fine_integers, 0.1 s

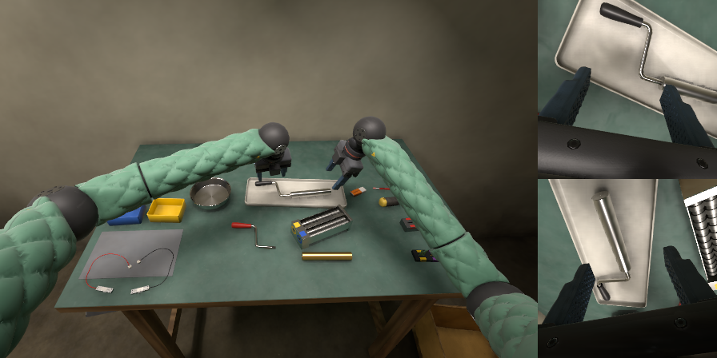R 785 -372 133, 20 28 -94, -98 7 -18, 69. L 836 -172 134, 34 -6 -94, 1 -100 6, 70. Camera 147 -22 757, 72 -15 -67, -20 -98 0
78472,-37234,13295,-19341,20155,1000,6946,83634,-17166,13372,30347,318,5323,7015

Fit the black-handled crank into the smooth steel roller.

77950,-37233,14376,-19384,20146,1090,6946,83426,-16635,14401,30378,320,5254,7015
